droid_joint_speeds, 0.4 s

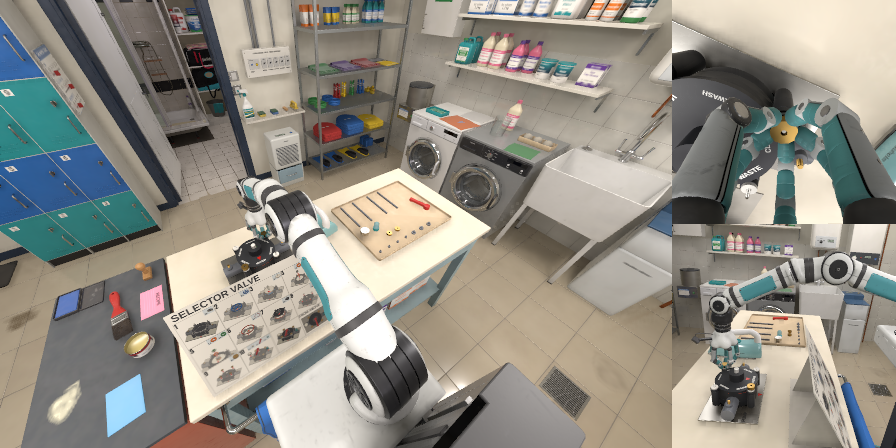R joints -1 64 52 0 63 121, 782 19 99, 2 0 -100, -49 -87 0, 21, tips 0 -18 145, 16 -7 144, 11 15 144, -9 17 145, -18 -5 145. Torso joints 767. Base. Head -33 44. Camera 14 142 856, 59 -39 -70, -55 -83 0

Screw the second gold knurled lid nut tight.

[0.00, 0.00, -0.01, 0.00, 0.01, 0.00, 0.95, 0.000, -0.044, 0.025, 0.038, -0.046, 0.033, 0.037, 0.037, 0.030, -0.002, 0.066, 0.038, -0.062, 0.006, 0.038, 0.000, 0.000, 0.000, 0.000, 0.00, 0.00]
